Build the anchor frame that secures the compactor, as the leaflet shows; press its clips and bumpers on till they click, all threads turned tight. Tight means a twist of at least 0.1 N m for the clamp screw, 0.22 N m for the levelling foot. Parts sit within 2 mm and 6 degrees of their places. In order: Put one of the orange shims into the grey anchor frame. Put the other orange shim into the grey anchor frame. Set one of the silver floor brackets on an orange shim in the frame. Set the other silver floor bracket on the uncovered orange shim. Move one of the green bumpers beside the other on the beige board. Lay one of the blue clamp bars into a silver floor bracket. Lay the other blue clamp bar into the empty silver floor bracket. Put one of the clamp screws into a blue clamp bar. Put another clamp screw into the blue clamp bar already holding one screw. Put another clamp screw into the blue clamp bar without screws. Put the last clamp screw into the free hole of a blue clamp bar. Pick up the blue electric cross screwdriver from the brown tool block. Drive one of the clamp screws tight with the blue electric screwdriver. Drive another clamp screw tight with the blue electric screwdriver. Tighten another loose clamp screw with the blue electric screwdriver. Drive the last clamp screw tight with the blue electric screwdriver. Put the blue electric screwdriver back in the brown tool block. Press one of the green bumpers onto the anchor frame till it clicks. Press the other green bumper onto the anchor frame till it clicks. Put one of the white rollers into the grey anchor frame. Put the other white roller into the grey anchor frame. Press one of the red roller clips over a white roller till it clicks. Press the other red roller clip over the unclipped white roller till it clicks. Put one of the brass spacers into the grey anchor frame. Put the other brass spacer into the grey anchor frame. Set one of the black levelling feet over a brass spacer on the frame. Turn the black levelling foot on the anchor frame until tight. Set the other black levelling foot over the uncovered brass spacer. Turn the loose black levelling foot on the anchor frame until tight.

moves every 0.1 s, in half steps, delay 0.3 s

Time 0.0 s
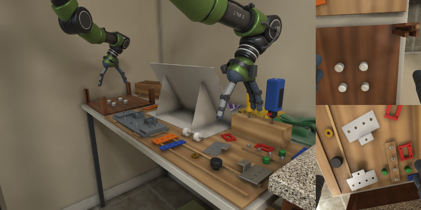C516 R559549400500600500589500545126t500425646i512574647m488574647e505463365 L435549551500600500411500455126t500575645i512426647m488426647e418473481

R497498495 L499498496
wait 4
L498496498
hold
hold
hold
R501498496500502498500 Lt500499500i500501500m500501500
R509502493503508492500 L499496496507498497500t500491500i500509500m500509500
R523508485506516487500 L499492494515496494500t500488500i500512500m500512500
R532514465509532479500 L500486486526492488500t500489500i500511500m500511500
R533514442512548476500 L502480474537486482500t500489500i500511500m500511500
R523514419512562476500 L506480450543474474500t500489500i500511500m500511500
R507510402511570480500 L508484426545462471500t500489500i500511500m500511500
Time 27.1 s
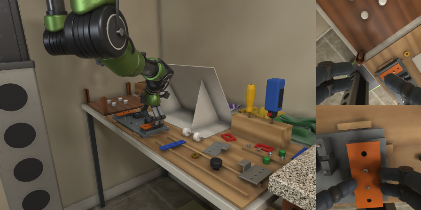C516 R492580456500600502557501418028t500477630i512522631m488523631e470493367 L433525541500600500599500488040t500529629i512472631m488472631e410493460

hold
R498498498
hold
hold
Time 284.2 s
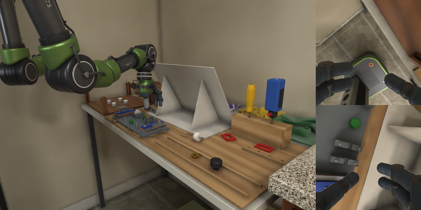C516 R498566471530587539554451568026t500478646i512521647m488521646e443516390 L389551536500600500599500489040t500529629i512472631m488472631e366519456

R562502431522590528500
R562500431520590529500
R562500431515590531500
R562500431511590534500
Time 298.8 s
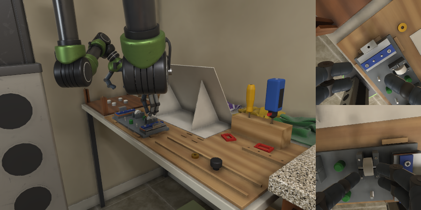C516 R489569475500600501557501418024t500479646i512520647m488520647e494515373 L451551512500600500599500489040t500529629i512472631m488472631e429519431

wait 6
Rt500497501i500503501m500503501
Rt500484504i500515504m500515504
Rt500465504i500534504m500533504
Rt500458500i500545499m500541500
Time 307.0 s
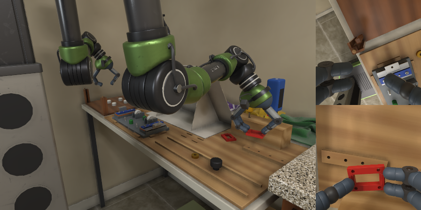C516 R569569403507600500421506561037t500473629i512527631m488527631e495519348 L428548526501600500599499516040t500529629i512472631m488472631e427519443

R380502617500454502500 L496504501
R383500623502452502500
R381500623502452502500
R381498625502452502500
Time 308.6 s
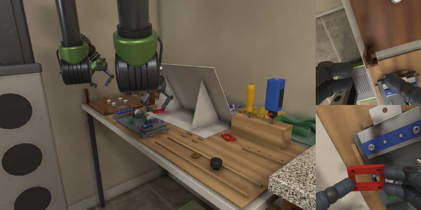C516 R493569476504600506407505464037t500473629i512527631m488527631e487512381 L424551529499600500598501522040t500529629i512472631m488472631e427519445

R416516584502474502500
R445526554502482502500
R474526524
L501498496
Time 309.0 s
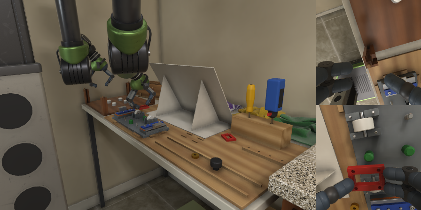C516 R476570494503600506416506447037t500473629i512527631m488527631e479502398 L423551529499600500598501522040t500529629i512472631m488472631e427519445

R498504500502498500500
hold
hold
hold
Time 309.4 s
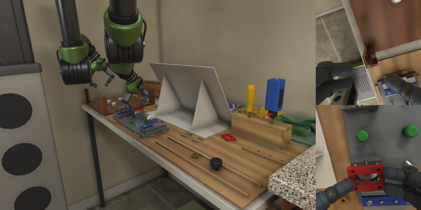C516 R473573497502600507418505443037t500473629i512527631m488527631e478499402 L424551529499600500598501522040t500529629i512472631m488472631e427519444

R500500498
R500502498498500498500
R502504498
R500506498
R500510498
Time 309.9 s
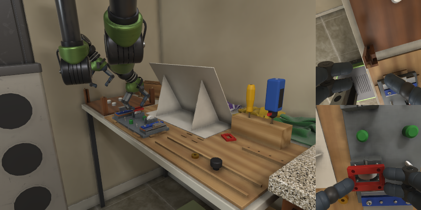C516 R473573498502600507418505443037t500473629i512527631m488527631e478499402 L423551529499600500598500522040t500529629i512472631m488472631e427519444

R500512498
R500512498
R501514496
R498510498
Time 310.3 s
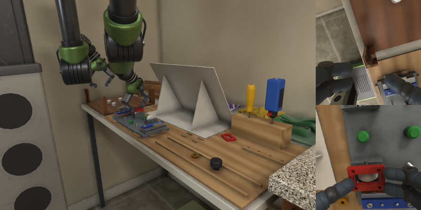C516 R473575498503600506418506443037t500473629i512527631m488527631e477498403 L424551529499600500598500522040t500529629i512472631m488472631e427519444

hold
hold
hold
R501502496
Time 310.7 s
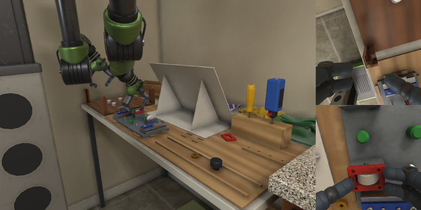C516 R473577498503600506418506443037t500473629i512527631m488527631e477497404 L424551529499600500598500522040t500529629i512472631m488472631e427519444

R500498498
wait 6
R501502496t500516492i500488496m500487495
R501508496t500518490i500486495m500486494
R501514496m500485494
R500520498
R500524498
R501526496
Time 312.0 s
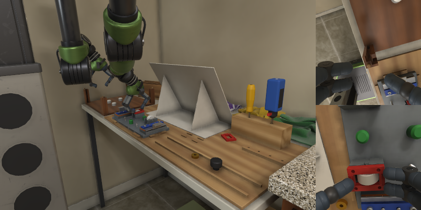C516 R473577498503600506418506443037t500473629i512527630m488527631e477497404 L424551529499600500598500522040t500529629i512472631m488472631e427519445

R501528496
hold
hold
hold
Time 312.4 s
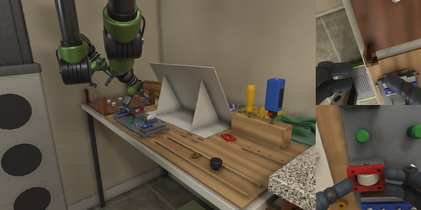C516 R473577498503600507418506443037t500473628i512527630m488527630e477496405 L423550528500600500598500522040t500529629i512472631m488472631e427519445

hold
R501530496
R501534496
R501536496
hold
R502536498
hold
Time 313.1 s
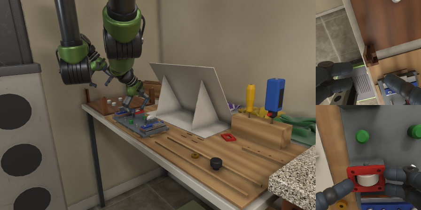C516 R473578498503600507418507443037t500473627i512527629m488527629e477496405 L423550528500600501598500522040t500529629i512472631m488472631e427519445

hold
R500536498
hold
hold
hold
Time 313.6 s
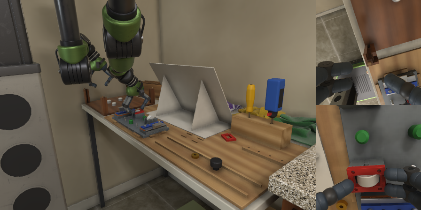C516 R473578498503600507418507443037t500473627i512528628m488528629e477495406 L423550528500600501598500522040t500529629i512472631m488472631e427519445

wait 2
R501524496t500513495i500489498m500489497 Lt500503501i500496500m500496500
R501514496t500504499i500496500m500496500
R500512498t500499500i500501500m500501500 Lt500503500i500497500
Rt500498500i500502500m500502500
Ri500502501
R501506494
R504486488498502500500t500497502i500501501m500501501
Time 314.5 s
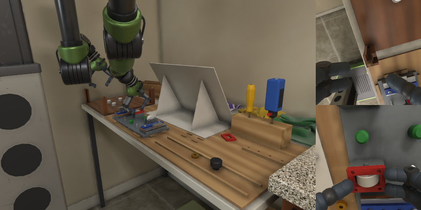C516 R473578498503600507418506443038t500473626i512528628m488528628e477496405 L423551529499600500598500522047t500532629i512469631m488469631e427519445

R508464475498506500500 L503498494502502500500
R522458437500516500500t500497502 L514490486510514502500
R537464392500526502500t500498502i500501501m500501501 L533484471519528505500
R549480354500534502500t500498502 L558488451531548509500
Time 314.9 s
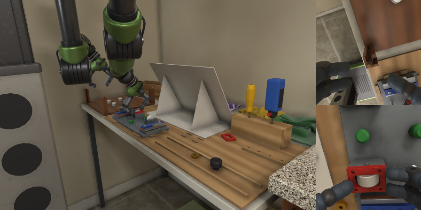C516 R473578498503600506418506443041t500471626i512530629m488529629e477498403 L423551529499600500598500522047t500533629i512469631m488468631e427519445

R556490337500540502500i500501501m500501501 L582500432541562512500
R557496333500542500500t500499501i500501501 L599512423541576512500
R558498335500544500500 L608520418535586512500
R556498335500546500500m500501500 L610524418528592513500
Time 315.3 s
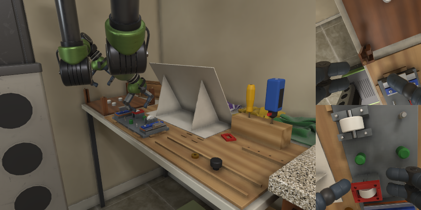C516 R479572483503600506411505455045t500469629i512531630m488530630e482510384 L429549525497599511600502506047t500533629i512468631m488468631e429519434

R556498337500548500500 L608526418524594512500
R556498335500548500500 L606526418522594514500
R558498335500550502500 L604524419520594513500
R558498335500550502500 L604524419520594513500
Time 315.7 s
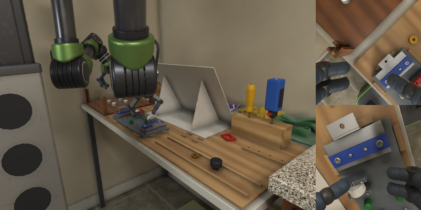C516 R488572457504600506403505477046t500468629i512531630m488531630e488518363 L446552514500595531592513463047t500533629i512468631m488468631e428518418

R558498335500550502500 L601522423519594511500
R556498335498552502500 L601522425519596511500
R556498337498552502500 L599522426516596513500
R556498337498552502500 L595524424516596513500
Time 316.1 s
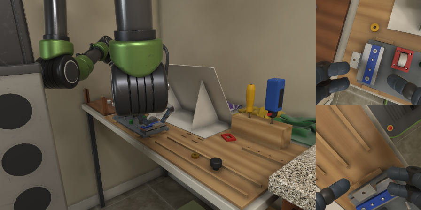C516 R497571432504600506400504503047t500468629i512531630m488532630e492519342 L463556502510591539561526425047t500533629i512468631m488468631e421516412

R558496339500552500500 L591524421516594513500
R561488342500552500500 L580524413516594513500
R568474349500552502500 L572524404516594515500
R577454360498552502500 L557524396516596515500
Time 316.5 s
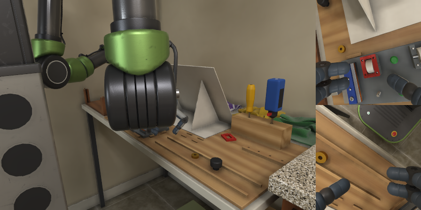C516 R507571406504600504405503531047t500468629i512531630m488532630e493516321 L479559490524589539514537408047t500533629i512468631m488468631e414516415

R585434374498552502500 L547522392516596515500
R589420383498552502500 L538522389516596513500
R592412389498552502500 L534524388516596513500
R594410391498550500500 L534524388519594511500
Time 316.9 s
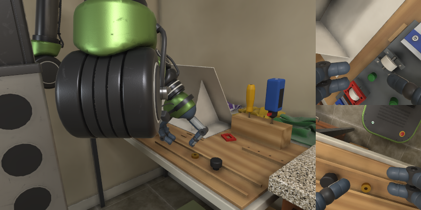C516 R518567383504600503417501556047t500468629i512531630m488532630e482511306 L491563475536588532464544418047t500533629i512468631m488468631e408516421

R596410392498550500500 L536524388519594509500
R597416386498548500500 L542522389519594509500
R594428377498548502500 L548524390519596507500
R576452392498538502500 L566522403521596507500
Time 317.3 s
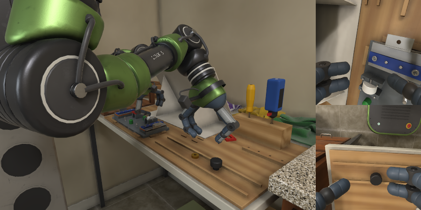C516 R532553366503600502436500577047t500468629i512531630m488532630e463510315 L497567457543588520426547452047t500533629i512468631m488468631e405516428

R548474427498526500500 L578520419523590506500
R522490463498512500500 L565512446517566505500
R508496485
L514502488
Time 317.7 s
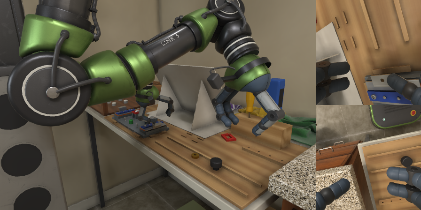C516 R546543348502600502457499590047t500468629i512531630m488532630e461514333 L505571441546589507411546500047t500533629i512468631m488468631e411518436

hold
L498500500
hold
hold
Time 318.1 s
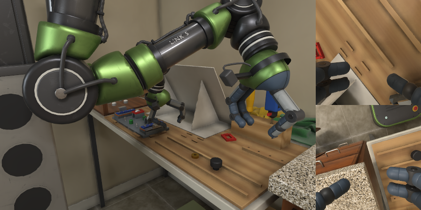C516 R548542345502600501460500592047t500468629i512531630m488532630e462514335 L512572435545589502413544523047t500533629i512468631m488468631e416519436

hold
R500500502
R500500502
hold
hold
